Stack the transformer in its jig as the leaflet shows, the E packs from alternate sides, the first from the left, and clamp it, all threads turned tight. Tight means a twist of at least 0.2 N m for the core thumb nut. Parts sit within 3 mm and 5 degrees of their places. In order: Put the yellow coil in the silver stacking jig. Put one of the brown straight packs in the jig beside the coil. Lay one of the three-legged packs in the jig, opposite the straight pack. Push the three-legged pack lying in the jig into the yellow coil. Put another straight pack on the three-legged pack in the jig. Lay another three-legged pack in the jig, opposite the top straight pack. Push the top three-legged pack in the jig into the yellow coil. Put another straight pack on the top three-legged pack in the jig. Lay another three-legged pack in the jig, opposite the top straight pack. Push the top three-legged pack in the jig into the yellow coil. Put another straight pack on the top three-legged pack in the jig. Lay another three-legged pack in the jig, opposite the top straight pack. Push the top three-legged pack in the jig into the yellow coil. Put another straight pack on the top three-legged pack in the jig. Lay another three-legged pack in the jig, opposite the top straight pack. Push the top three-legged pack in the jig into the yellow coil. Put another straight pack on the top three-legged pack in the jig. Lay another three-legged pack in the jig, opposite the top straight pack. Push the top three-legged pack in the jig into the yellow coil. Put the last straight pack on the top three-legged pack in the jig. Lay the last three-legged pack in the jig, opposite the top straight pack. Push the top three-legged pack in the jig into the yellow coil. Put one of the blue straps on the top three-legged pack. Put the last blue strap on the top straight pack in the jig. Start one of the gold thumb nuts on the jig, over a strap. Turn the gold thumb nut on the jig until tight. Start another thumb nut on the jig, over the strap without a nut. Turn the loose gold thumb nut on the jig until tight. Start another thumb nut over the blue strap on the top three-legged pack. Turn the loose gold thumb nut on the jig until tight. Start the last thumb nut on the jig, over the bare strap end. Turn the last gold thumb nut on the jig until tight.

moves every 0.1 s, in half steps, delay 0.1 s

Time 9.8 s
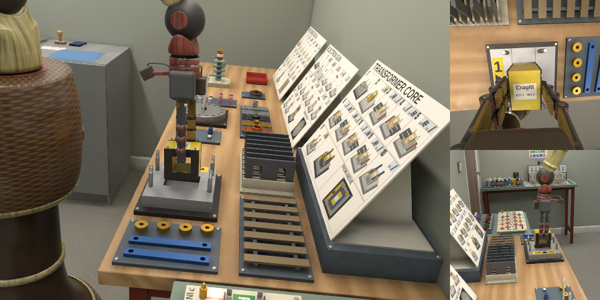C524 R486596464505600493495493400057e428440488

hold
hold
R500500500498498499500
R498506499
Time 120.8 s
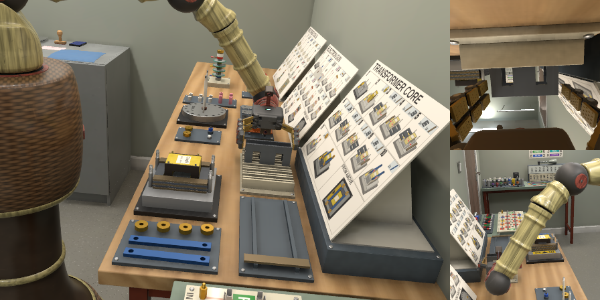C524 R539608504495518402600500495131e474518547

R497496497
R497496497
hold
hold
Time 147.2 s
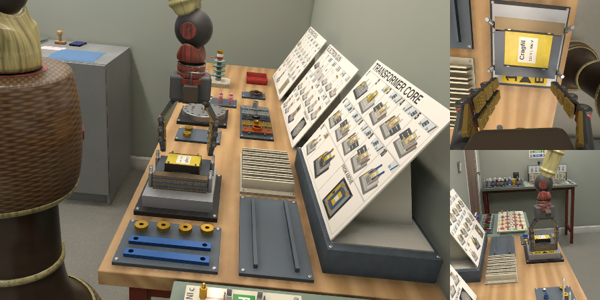C524 R487600480500600500400500491099e438438492

R472474397500442500460
R474490388500440500460
R473502390498440499460
R472508392498438499460
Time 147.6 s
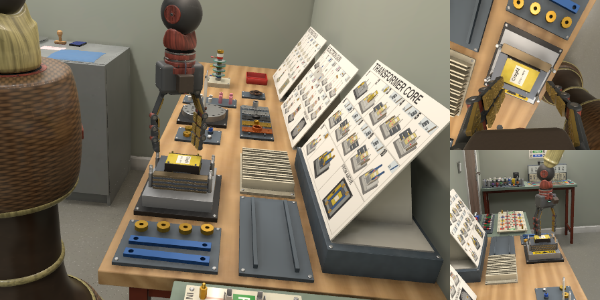C524 R482593461501600500411501455078e431435483

R471512393497438500460
R469518395497440500465
R472526394497440497500
R472534397497440497500
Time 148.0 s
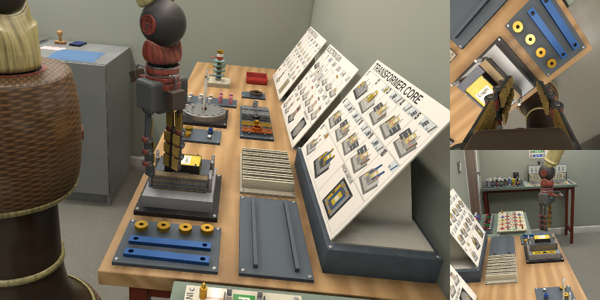C524 R476596439502600500439501421042e428438469

R476544403496440499500
R478554415496442499500
R484560439497448500500
R489556464498460499500
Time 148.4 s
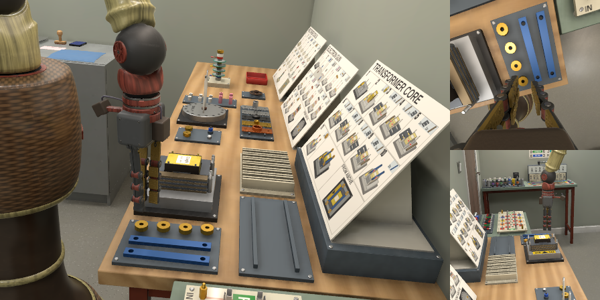C524 R471605418503600500477501403025e428447455

R495534485497476497500
R497512497
hold
R497496503
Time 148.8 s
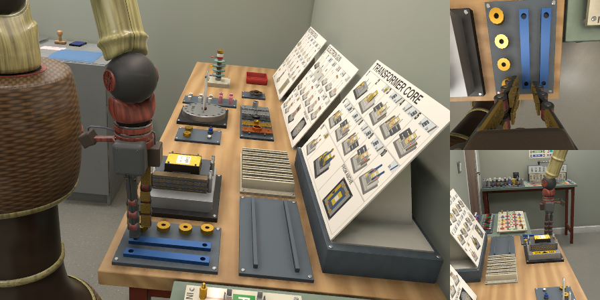C524 R470614413504600500497500400025e430453449

R497498500
R498510499
R498522496498502499500
R500524497
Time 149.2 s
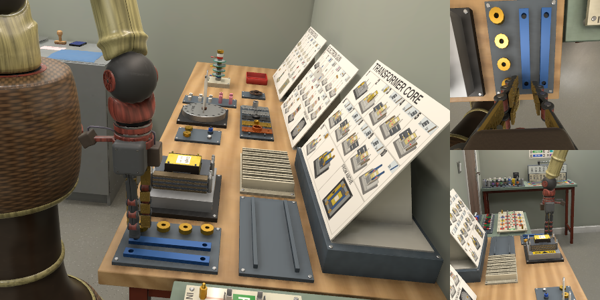C524 R470615413504600500496500400025e431454449

R498516499
R497506500
R496500502
hold
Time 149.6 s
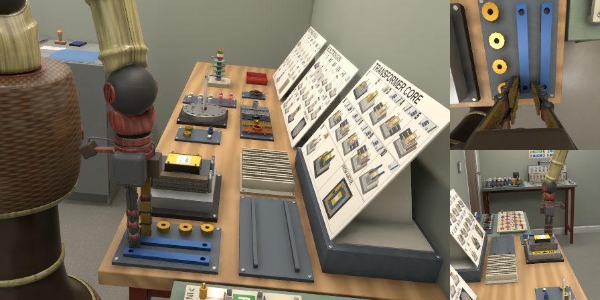C524 R470619413504600499496499400025e432457447

R499496502500500500475
hold
hold
hold
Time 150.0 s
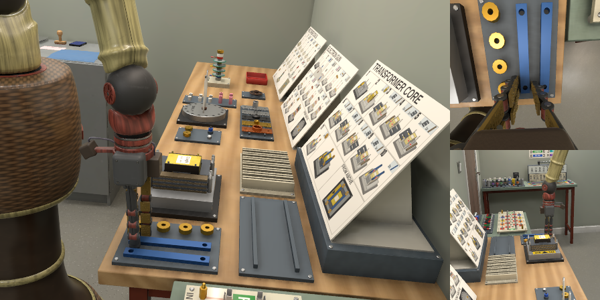C524 R470619413504600499496499400025e432457447

hold
hold
hold
hold
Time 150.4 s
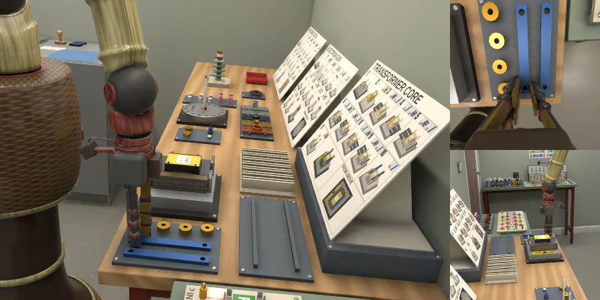C524 R470619413504600499496499400017e432457447

hold
hold
R496466507
R496436520
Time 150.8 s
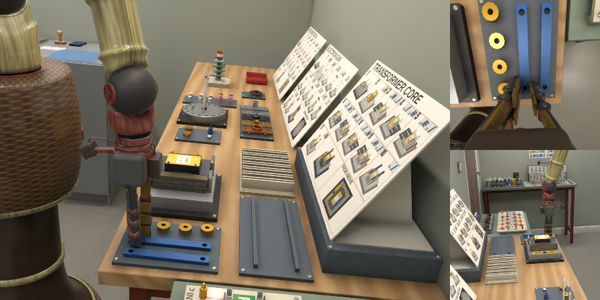C524 R470619413504600499496499400017e432457447

R498424548
R499434578
R500444595
R499450599
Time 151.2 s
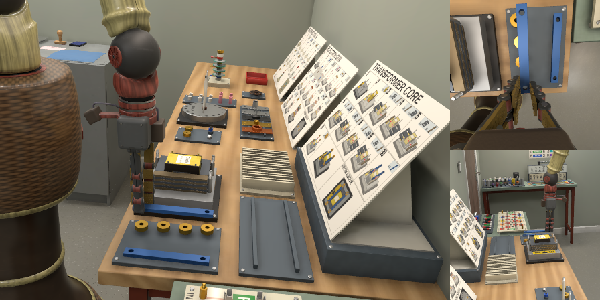C524 R470605424504600498495499400017e428446457

R498458601
R496462602
R497468605
R498472607
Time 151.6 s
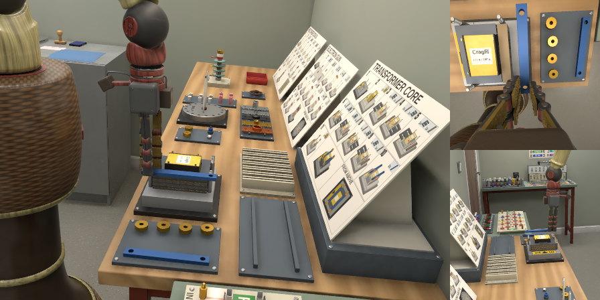C524 R470597446504600498496498400017e426436472

R498478607
R499484602
R499502584
R498514561
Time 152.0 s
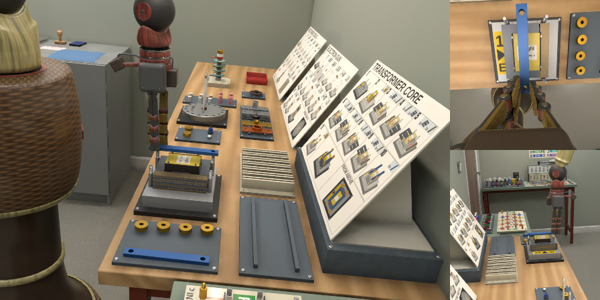C524 R471593467504600498496498400017e424431485

R498514533
R498504511
hold
hold
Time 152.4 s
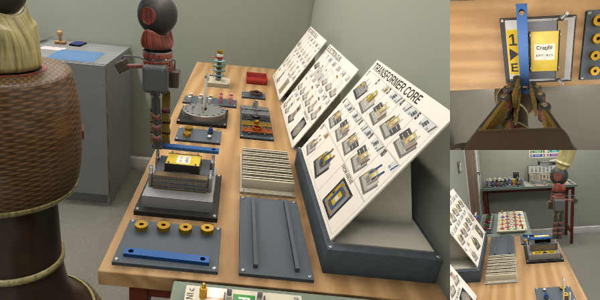C524 R471596473504600499496500400017e426432488

R499504502500500497500
R499510502
R499512502
R497508500
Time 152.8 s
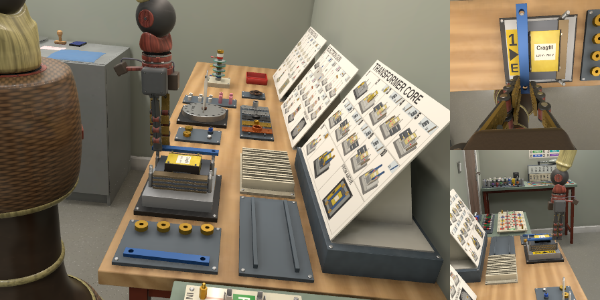C524 R471598473505600499496500400017e427433488

R497504500
hold
hold
R497504500
R497510500
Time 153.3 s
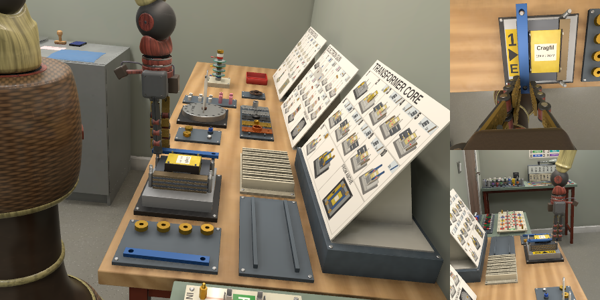C524 R471599473505600499496500400017e428434487

R497514500
R499512502500500500510
R496506502500500500508
R497500500
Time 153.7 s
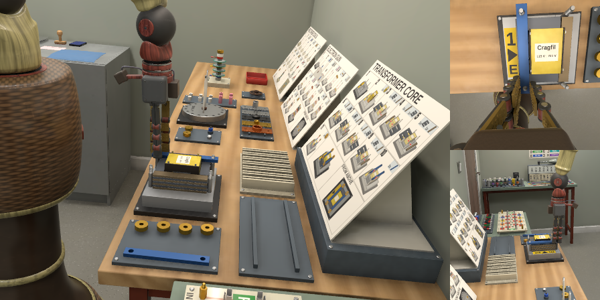C524 R471602473505600499496500400017e431436486

R497498500
hold
hold
hold
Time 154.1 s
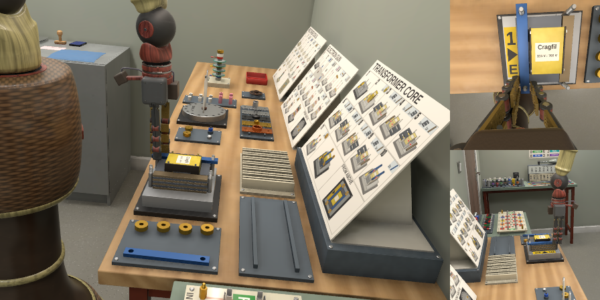C524 R471602473505600499496500400024e431436486

hold
R498462496
R497432485
R498440451
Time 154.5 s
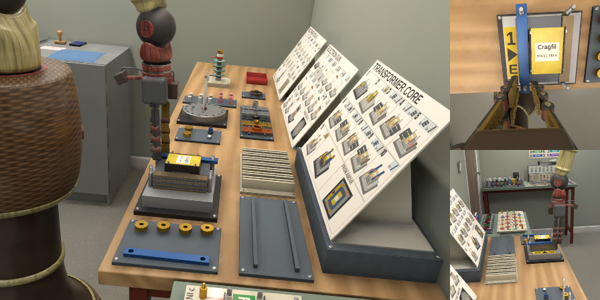C524 R471600473505600499496500400025e429435487

R492474417
R498500395
R500510392
R498516395499502502500
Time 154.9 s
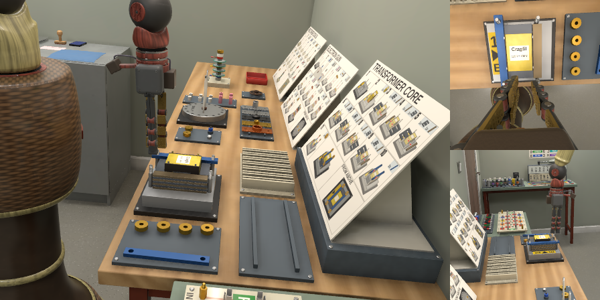C524 R471593458505600500496500400025e423432480

R495518398
R494522400
R495526398
R497530400
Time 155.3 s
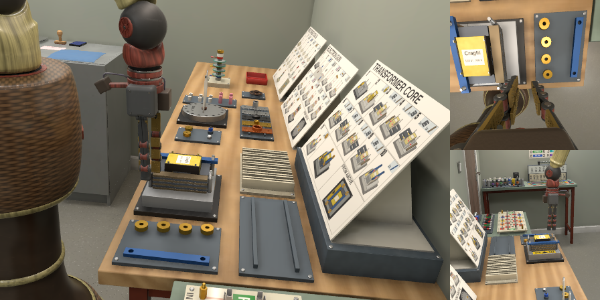C524 R470598436504600500495500400025e425438467

R495532401497502500500
R497538402
R497542408
R497544429
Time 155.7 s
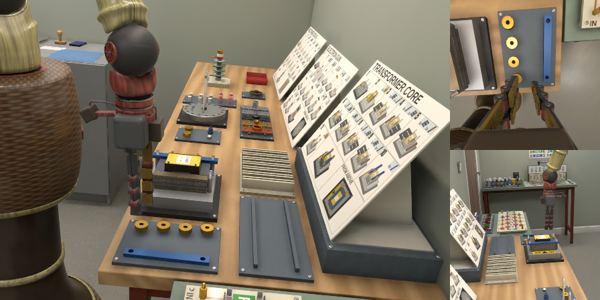C524 R470605415504600500494500400025e426447454

R498540451
R498524477
hold
R499496502
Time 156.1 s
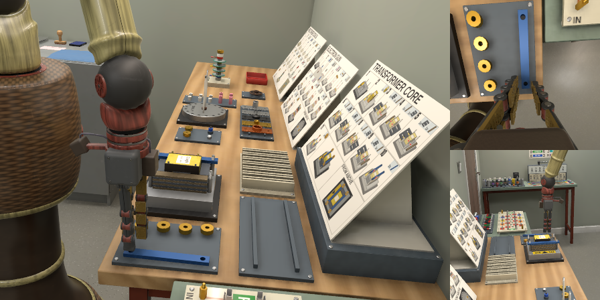C524 R469614403504600500494500400025e428456445

hold
R497500500
R498510499
R498522499
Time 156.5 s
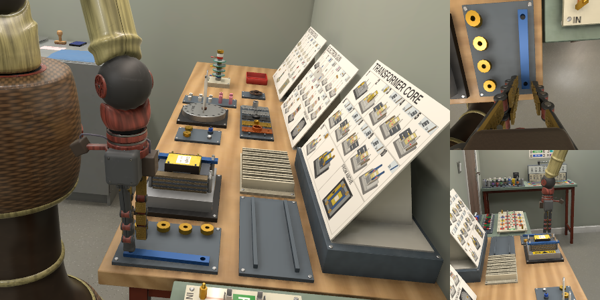C524 R469614403504600499494499400025e428456445

R497524500
R496518502
R497508503
hold
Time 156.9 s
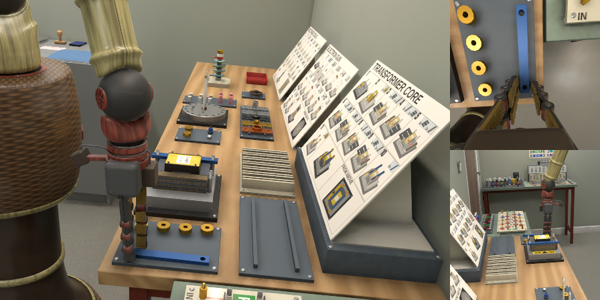C524 R469619403504600499494499400025e430459443

hold
R497496500500500500475
hold
hold
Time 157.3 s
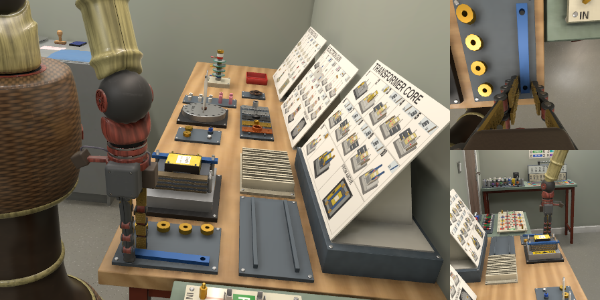C524 R469619403504600499494499400025e430460443

hold
hold
hold
hold
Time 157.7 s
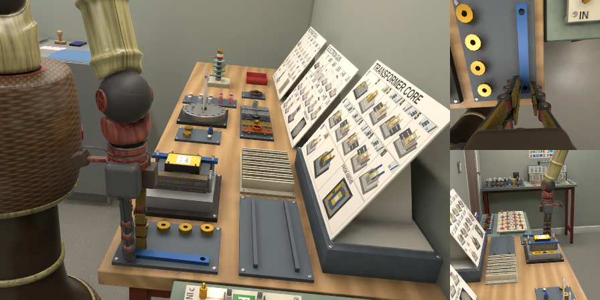C524 R469619403504600499494499400017e430460443

hold
hold
hold
R497470513
R498444527
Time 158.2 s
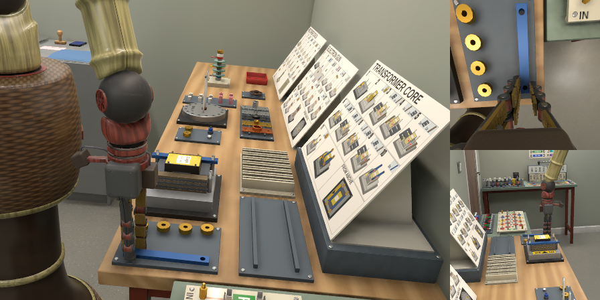C524 R469619403504600499494499400017e430460443

R499432557
R498440582
R497446595
R499448597
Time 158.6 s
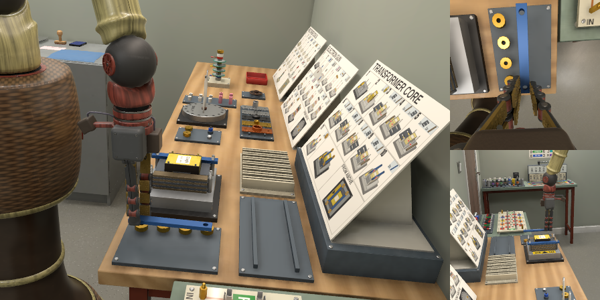C524 R470606416504600498494498400017e427449453

R499452597503498500500
R499454597
R498460601
R498466601
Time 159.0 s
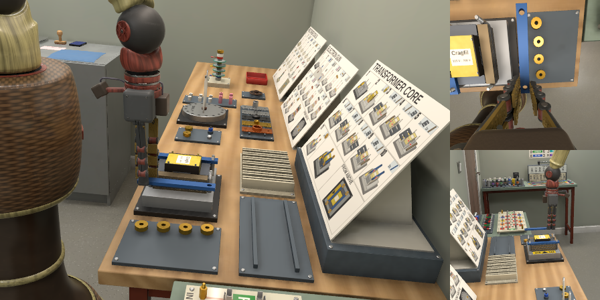C524 R470597436504600498495499400017e424439467

R498486585501498498500
R499504562
R498510533
hold
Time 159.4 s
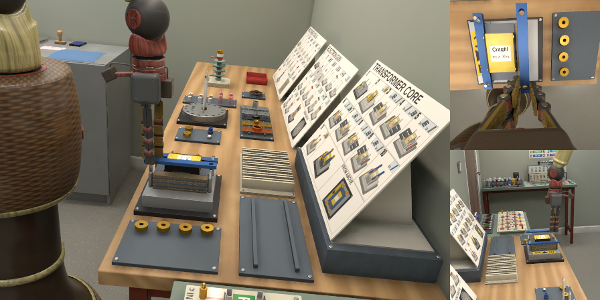C524 R470596452505600498496499400017e423434477

R497498503
hold
hold
R497502503
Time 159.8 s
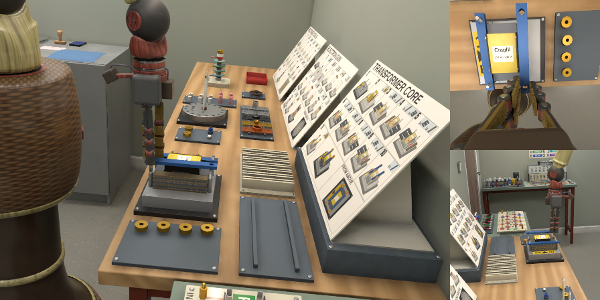C524 R470596453505600499496499400017e424435478

R497508500
R497512500
R497510500
hold
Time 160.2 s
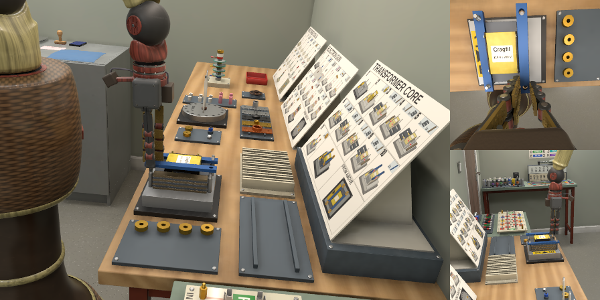C524 R470598453504600499496499400017e425436477

hold
hold
R499502502
R500510500
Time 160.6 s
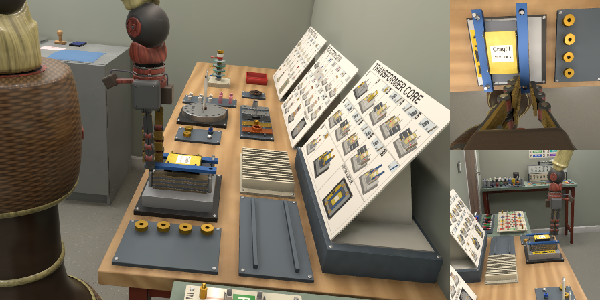C524 R470599453505600499496499400017e426436477

R498514499
R498512499500500500510
R497506500500500500508
hold
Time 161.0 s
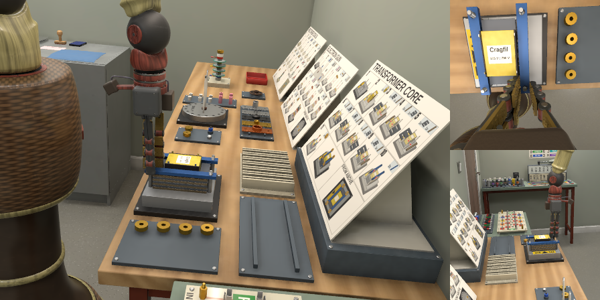C524 R470602453504600499496499400017e428438475

hold
hold
hold
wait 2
R497464500498496499512
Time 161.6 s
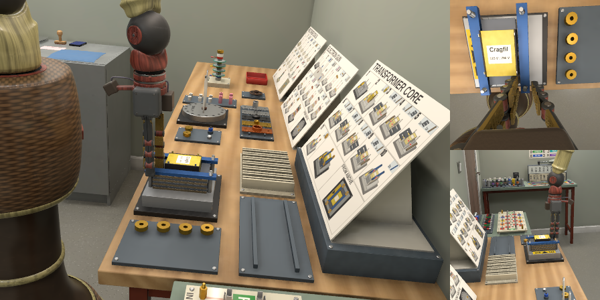C524 R470602453504600499496499400025e428439475

R498438493500488500500
R499452462500468500500
R496494431500448503500
R499530412499436504500
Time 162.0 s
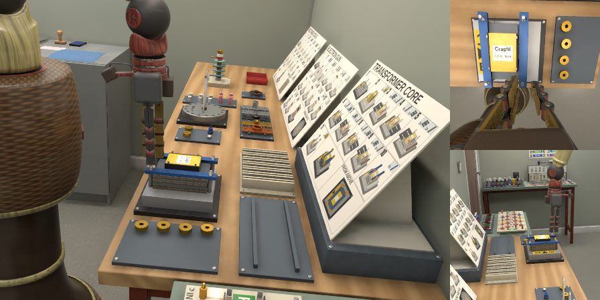C524 R470594450505600499506499400025e423434476

R502546412499434504500
R500554421499436504500
R497552429497440503500
R496548444496448502500
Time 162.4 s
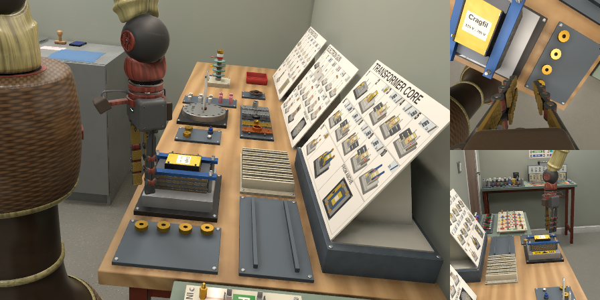C524 R471603432501600501550500414035e428443463

R497540458497458500500
R497524476497476500500
hold
R497496503498498499500
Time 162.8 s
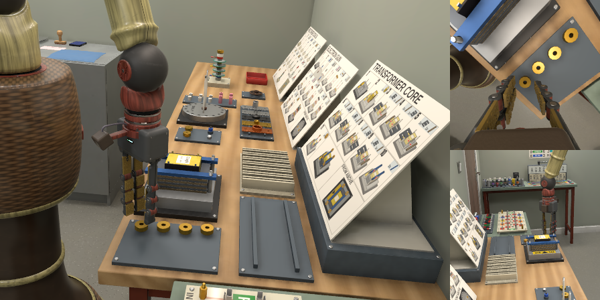C524 R470612422500600500573500432037e431451456

hold
R496496502500500500500
R497498500
R497500500
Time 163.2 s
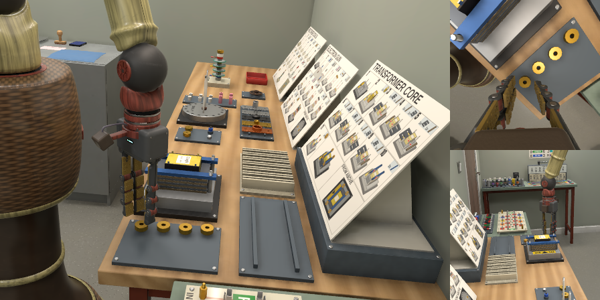C524 R470612422500600500574500433037e431451456

R499510502
R497520503
R496522502
R497516500
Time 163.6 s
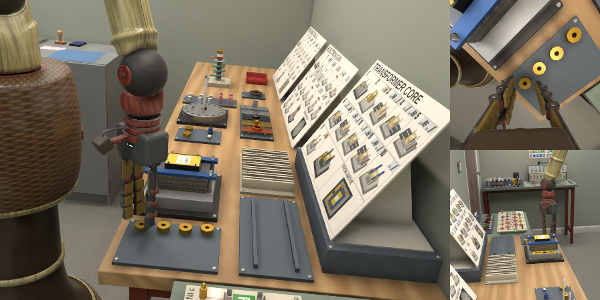C524 R470615422500600500574500433037e432453455

R498506499
hold
hold
R499496502500500500479
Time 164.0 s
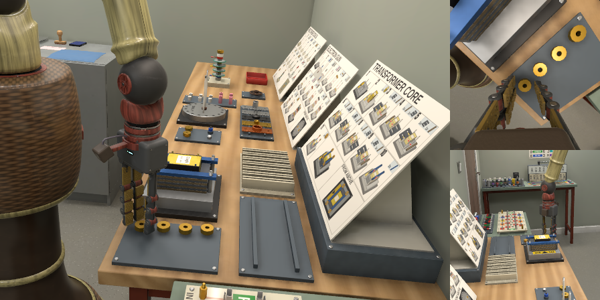C524 R470617422500600500574500433037e433455454

hold
hold
hold
R496496502
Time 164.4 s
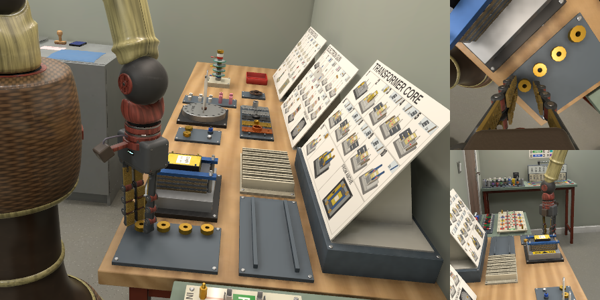C524 R470617422500600500574500433028e433455454

hold
hold
hold
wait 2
R498468511500478500500
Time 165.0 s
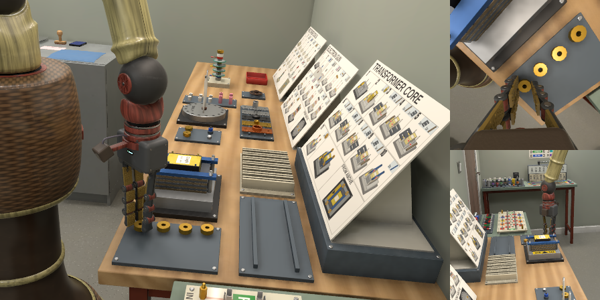C524 R470617422500600500574500433024e433455454

R496442526500454500500
R499428544498426499500
R496434560500408500500
R496438566502398501500
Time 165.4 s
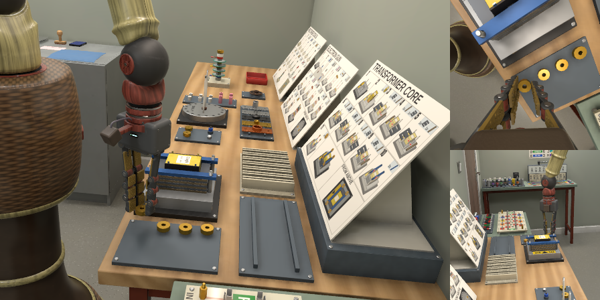C524 R470608427500600499591499458024e430448460

R497444568504396501500
R497448571503396500500
R496454573503398500500
R495472567502404501500
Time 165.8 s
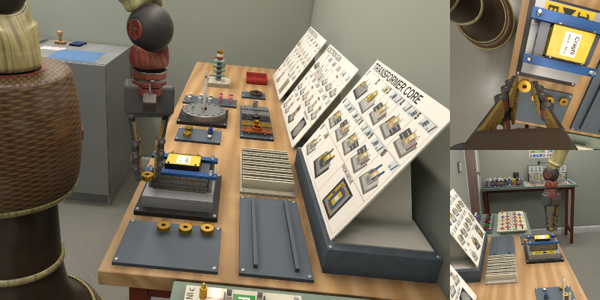C524 R470597441500600499595500530024e425438472

R496494557502414501500
R497504534503446500500
hold
hold
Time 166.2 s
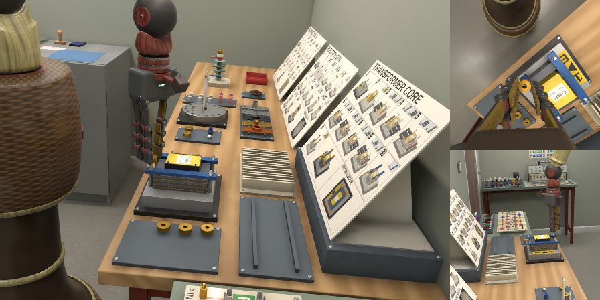C524 R470594453500600499563501578024e424435479

hold
R496500502
R497506503
R497512503
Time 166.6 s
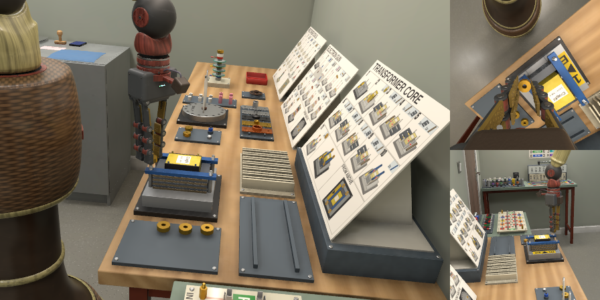C524 R470594453500600500562500578024e424435478

R499512502
R497508500
hold
hold
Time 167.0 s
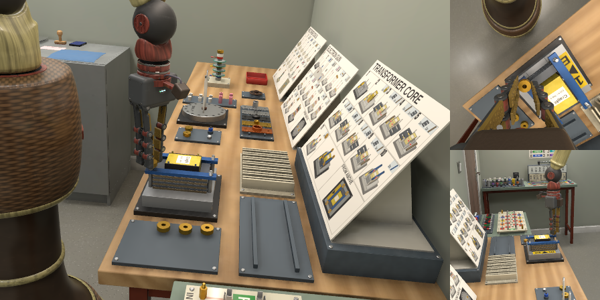C524 R470597453500600500562500578024e426437477

hold
R497494500500548500500
R497496500497594500500
R497496500497616500500
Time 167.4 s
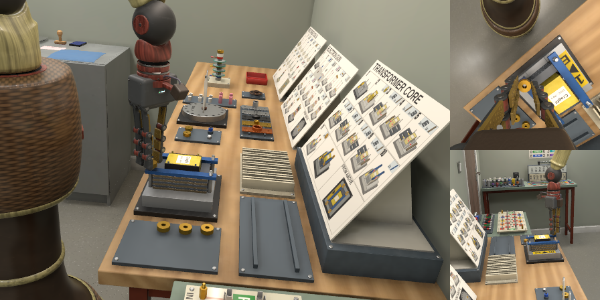C524 R470598453500600500571500570024e426437477

R497496500500618500500
R497496500500618500500
R497496500499618502500
R497496500499618502500
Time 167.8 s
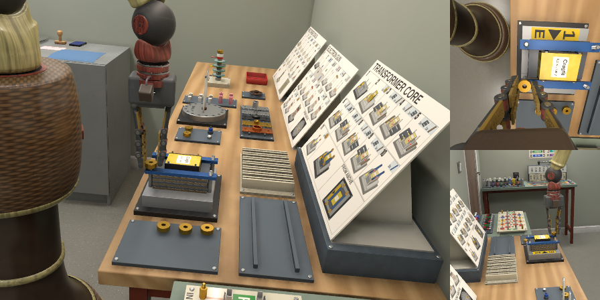C524 R470598453500600500600500494024e425437477

R496496502500618500500
R496496502500618500500
R496496502500618500500
R497496503500618500500
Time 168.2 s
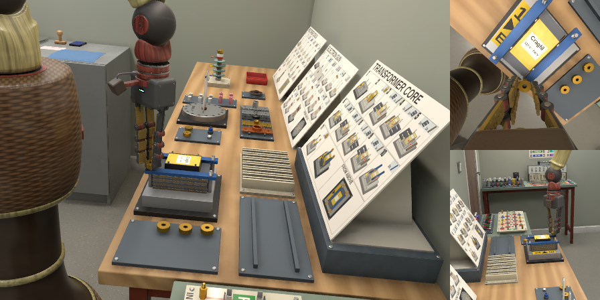C524 R470598453500600500562500421024e425437477

R497496503499618502500
R497496503499618502500
R497496503498618499500
R497496503498618499500
